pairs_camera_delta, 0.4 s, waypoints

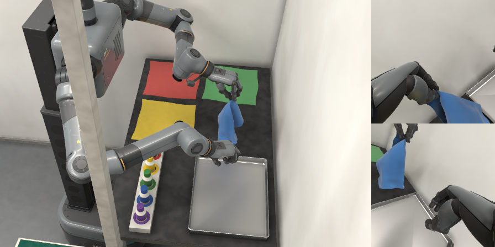R 140 132 1629, 15 62 77, 93 -35 11, 30, tips 17 24 124, 26 70 125, 6 70 125, -13 41 66. L 182 -100 1727, 38 69 61, -90 12 42, 0, tips 15 -36 124, 24 -50 125, 6 -50 124, -14 -42 56. Base. Camera 1492, 2 -68 -74

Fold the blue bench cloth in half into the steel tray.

R: grip=-1 thumb thumb_x=+0 thumb_y=+0 thumb_z=+0 index index_x=+0 index_y=+1 index_z=+0 middle middle_x=+0 middle_y=+0 middle_z=+0 ring ring_x=+0 ring_y=+0 ring_z=+1 | L: position x=+0 y=+0 z=+0 grip=+1 thumb thumb_x=+6 thumb_y=-30 thumb_z=-13 index index_x=-1 index_y=+16 index_z=-7 middle middle_x=+0 middle_y=+11 middle_z=-7 ring ring_x=+0 ring_y=+0 ring_z=+1
